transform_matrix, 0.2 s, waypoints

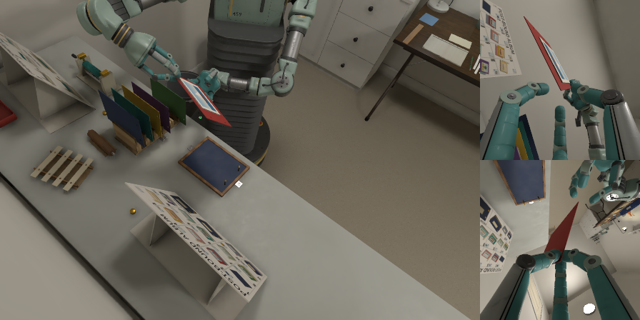R 580 -223 365, 14 81 -57, -41 57 72, 0, tips 0 -7 146, 5 5 145, -5 5 146. L 491 -151 251, 81 -15 57, -41 56 72, 40, tips 0 28 147, 24 -14 147, -24 -14 147. Base. Camera 1272 -93 968, -56 9 -82, -2 99 12
right matrix: -0.904 -0.405 0.136 0.580 -0.131 0.566 0.814 -0.223 -0.407 0.718 -0.565 0.365; gripper: 0.000; thumb: 0.000 -0.007 0.146; index: 0.005 0.005 0.145; middle: -0.005 0.005 0.146
left matrix: 0.424 -0.405 0.810 0.491 0.815 0.561 -0.146 -0.151 -0.396 0.722 0.568 0.251; gripper: 0.040; thumb: 0.000 0.028 0.147; index: 0.024 -0.014 0.147; middle: -0.024 -0.014 0.147
base: 0.000 0.000 0.000

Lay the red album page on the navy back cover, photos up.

right matrix: -0.904 -0.406 0.136 0.580 -0.131 0.565 0.815 -0.223 -0.408 0.718 -0.564 0.365; gripper: 0.034; thumb: 0.000 0.019 0.127; index: -0.024 -0.014 0.118; middle: 0.024 -0.014 0.118
left matrix: 0.420 -0.399 0.815 0.493 0.811 0.567 -0.141 -0.152 -0.407 0.721 0.562 0.252; gripper: 0.034; thumb: 0.000 0.023 0.147; index: 0.020 -0.011 0.147; middle: -0.020 -0.012 0.147
